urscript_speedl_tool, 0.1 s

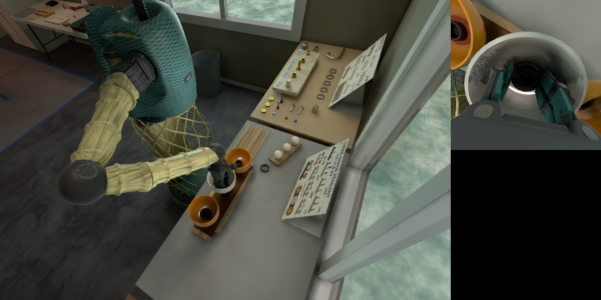R -112 978 547, 1 100 -1, -30 0 -95, 51. Base. Camera 1144, -8 80 60, 100 10 0

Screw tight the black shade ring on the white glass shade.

speedl(in_tool([-0.004, -0.004, 0.001, 0.05, -0.06, 1.95]), a=5)
rq_move(160)
set_base([0.000, 0.000, 0.00])
